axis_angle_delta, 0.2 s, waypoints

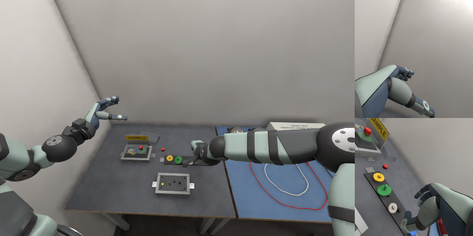R 497 52 84, 6 6 -100, 91 41 8, 23, tips 13 15 91, 13 64 91, 5 37 62, -8 34 56. L 445 332 336, 75 -62 -22, -66 -71 -26, 81, tips 13 10 103, 18 -89 104, 3 -89 105, -11 -90 102. Base. Camera 134 26 628, 72 21 -66, 28 -96 0

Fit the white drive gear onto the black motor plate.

right position: -0.3 0.8 -2.5; rotation: -0.49 0.52 0.70 6.4; gripper: 2.3; thumb: 0.0 0.0 0.0; index: 0.0 0.0 0.0; middle: 0.0 0.0 0.0; ring: 0.0 0.0 0.0
left position: 0.0 0.0 0.0; rotation: 0.60 -0.75 -0.27 0.1
base: 0.0 0.0 0.0
